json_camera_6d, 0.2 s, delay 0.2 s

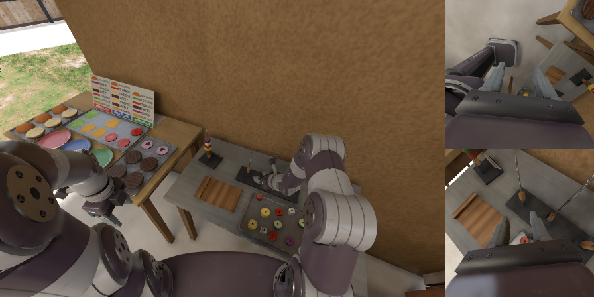R 187 142 888, -29 1 96, 91 -31 28, 43. L -308 192 538, 0 68 73, 10 -73 68, 60. Base. Camera 907, 0 -68 -73
{"right": {"position": [0.187, 0.142, 0.888], "rotation": [-0.302, -0.950, -0.082, 0.908, -0.313, 0.277], "gripper": 0.043}, "left": {"position": [-0.308, 0.192, 0.538], "rotation": [-0.995, -0.073, 0.070, 0.101, -0.726, 0.680], "gripper": 0.060}, "base": [0.000, 0.000, 0.000]}

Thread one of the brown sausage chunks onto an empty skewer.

{"right": {"position": [0.196, 0.209, 0.917], "rotation": [-0.302, -0.950, -0.081, 0.909, -0.313, 0.276], "gripper": 0.043}, "left": {"position": [-0.308, 0.192, 0.538], "rotation": [-0.995, -0.073, 0.070, 0.101, -0.726, 0.680], "gripper": 0.060}, "base": [0.000, 0.000, 0.000]}
